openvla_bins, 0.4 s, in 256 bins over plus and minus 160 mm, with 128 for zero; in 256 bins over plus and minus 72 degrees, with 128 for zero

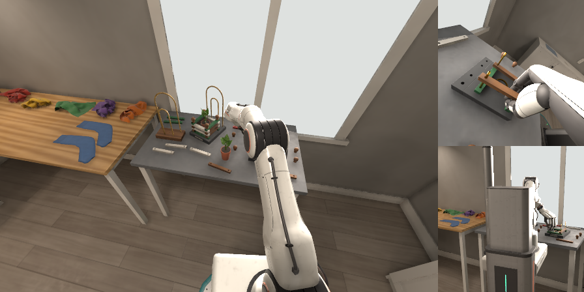R 214 23 1013, 2 70 71, 97 16 -19, 0, tips 22 61 174, 30 75 177, 6 76 176, -18 73 172, -39 76 155. Base. Camera 791, 0 -71 -70

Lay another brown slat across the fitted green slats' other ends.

128 128 128 128 128 128 43 126 104 133 129 147 132 128 139 130 128 138 128 128 138 128 128 128 128
